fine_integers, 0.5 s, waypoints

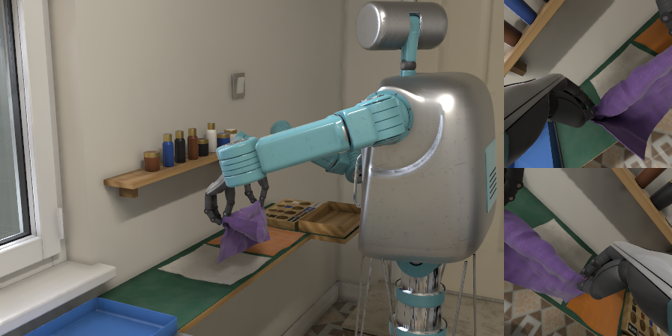R 503 -63 187, -14 0 -99, 99 -1 -14, 0, tips 16 38 123, 22 51 125, 4 54 124. L 505 134 188, -14 0 -99, -99 1 14, 0, tips 16 -48 121, 20 -62 125, 4 -57 123. Base. Camera -316 1514 678, 46 -86 -21, -88 -47 -1
50299,-6256,18736,-21548,-21420,1490,0,1615,3771,12348,2222,5075,12527,438,5355,12434,50481,13426,18764,21360,-21558,-1524,0,1622,-4808,12082,2016,-6197,12477,374,-5745,12316,0,0,0

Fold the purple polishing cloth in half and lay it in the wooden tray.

50303,-6306,18774,-21546,-21418,1484,0,1807,6205,11298,1951,3416,11677,483,4604,12037,50462,13404,18787,21365,-21562,-1527,30,1861,-6394,11268,1995,-4639,11908,442,-5438,12167,-2964,-15533,-37
